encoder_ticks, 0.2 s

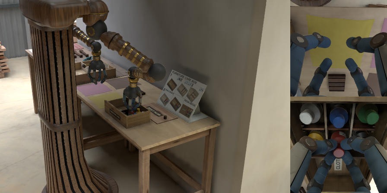R joints 60 65 -133 127 44 -71 -52, 381 -149 954, 0 10 -99, -71 71 7, 19, tips 0 -18 179, 19 1 178, 0 20 179, -20 0 179. L joints 76 78 -136 144 44 -75 34, 318 277 1039, 0 0 -100, -71 70 0, 50, tips 0 35 179, 35 0 178, 0 -35 179, -35 0 178. Torso joints 599. Base. Camera -843 -2199 2045, 50 77 -39, 84 -54 1
2731,2786,537,3497,2544,1243,1459,19,0,-18,179,19,1,178,0,20,179,-20,0,179,2916,2939,496,3684,2551,1191,2435,50,0,35,179,35,0,178,0,-35,179,-35,0,178,599,0,0,2048

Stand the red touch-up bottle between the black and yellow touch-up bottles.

2732,2782,534,3488,2547,1249,1457,4,-1,-6,173,5,1,171,-3,-1,167,-1,2,168,2916,2939,496,3684,2551,1191,2435,50,0,34,179,35,0,178,0,-34,179,-34,0,178,599,0,0,2048
